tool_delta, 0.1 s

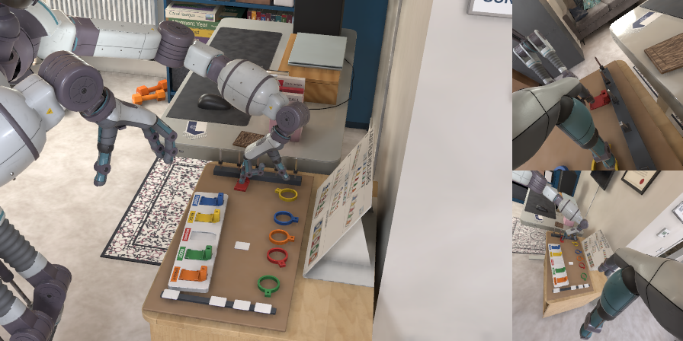R -215 706 1081, 0 100 0, 75 0 67, 119, tips 21 -14 152, 30 130 154, 6 130 155. L 62 1178 1748, 15 99 0, 99 -15 -4, 85, tips 21 14 152, 21 -128 153, 9 -55 93. Camera 1230, 2 55 84, 100 -3 0

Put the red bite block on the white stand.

R500500500t500500500i500500500m500500500 L499499503499500500500t500500501i500498500m500500500
